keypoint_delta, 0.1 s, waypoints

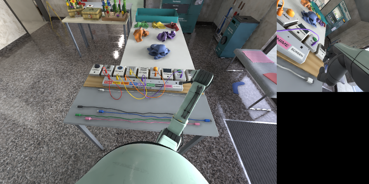R 381 588 543, 30 95 8, 23 -16 96, 9, tips 22 36 129, 23 77 130, 7 53 89, -14 48 80. Base. Camera 678, 0 77 63, 100 0 0

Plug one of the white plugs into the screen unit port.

R474549470557475483555474493t501500500i501500500m500500500r500500499 B500500500
